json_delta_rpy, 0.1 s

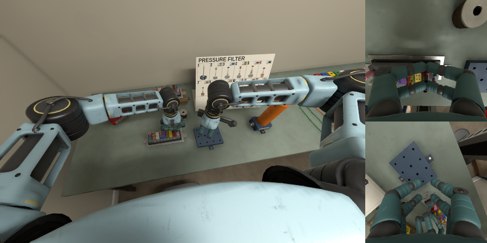R 350 -168 135, -1 0 -100, -82 58 0, 17, tips 19 -17 131, 19 16 131, -19 17 131, -19 -17 131. L 437 -23 56, -1 0 -100, -2 -100 0, 0, tips 19 6 109, 19 -7 109, -19 -7 106, -19 7 106. Base. Head -11 58. Camera 122 -14 623, 51 -10 -85, -19 -98 0

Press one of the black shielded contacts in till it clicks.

{"left": {"position": {"x": -1.3, "y": 0.1, "z": 6.9}, "grip": 0.01}}
